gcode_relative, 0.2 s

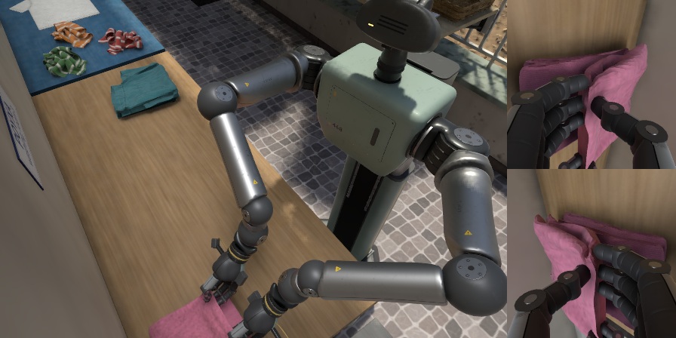R 666 5 942, 66 0 -75, -75 10 -66, 4, tips 0 -9 144, 23 12 147, 0 12 146, -23 12 146. L 683 133 942, 64 -17 -75, 74 -10 66, 3, tips 0 8 143, 23 -12 147, 0 -13 145, -23 -12 147. Base. Camera 800 345 1898, -42 -48 -77, -75 66 -1

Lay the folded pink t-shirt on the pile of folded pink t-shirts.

T1 G91 G1 X-6.3 Y0.8 Z-5.3 A0.1 B-0.6 C0.0 S0.0
T2 G91 G1 X-6.3 Y0.9 Z-5.1 A0.0 B-0.3 C0.0 S0.0
